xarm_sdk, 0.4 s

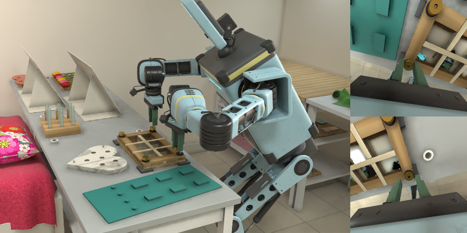R 424 -79 82, -1 0 -100, 17 -98 0, 36. L 370 175 69, 1 1 -100, 40 -91 0, 24. Base. Camera 708 1622 727, -21 -92 -34, -98 21 3
right.set_servo_cartesian([423.8, -78.9, 81.7, -179.9, 0.6, 10.0])
right.set_gripper_position(277)
left.set_servo_cartesian([370.5, 174.9, 68.6, -179.8, -0.6, 23.8])
left.set_gripper_position(187)
base.move(0.0, 0.0, 0.0)

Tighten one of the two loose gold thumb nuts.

right.set_servo_cartesian([423.8, -79.0, 81.7, -179.9, 0.6, 9.9])
left.set_servo_cartesian([362.0, 170.1, 67.4, -179.9, 0.1, 23.9])
left.set_gripper_position(2)
base.move(0.0, 0.1, 0.0)
